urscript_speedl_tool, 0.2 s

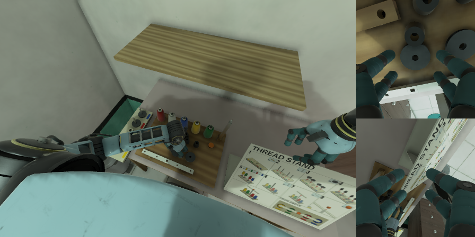R 380 396 131, 0 100 -1, 11 -1 -99, 29, tips 19 -23 131, 19 23 131, -19 23 131, -19 -23 131. L -11 678 227, 0 100 0, 79 0 -61, 57, tips 19 37 132, 19 -37 131, -19 -37 131, -19 37 131. Base. Head 18 58. Camera 730, 0 85 53, 100 0 0

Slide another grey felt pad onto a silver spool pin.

speedl(in_tool([0.000, 0.000, 0.000, 0.00, 0.00, 0.00]), a=5) # right
rq_move(187) # right
set_thumb([0.000, 0.000, 0.000]) # right
set_index([0.000, 0.000, 0.000]) # right
set_middle([0.000, 0.000, 0.000]) # right
set_ring([0.000, 0.000, 0.000]) # right
speedl(in_tool([-0.005, -0.003, 0.087, 0.00, 0.00, 0.00]), a=5) # left
rq_move(124) # left
set_thumb([0.000, 0.000, 0.000]) # left
set_index([0.000, 0.000, 0.000]) # left
set_middle([0.000, 0.000, 0.000]) # left
set_ring([0.000, 0.000, 0.000]) # left
set_base([0.000, 0.000, 0.00])
set_head([0.00, 0.00])
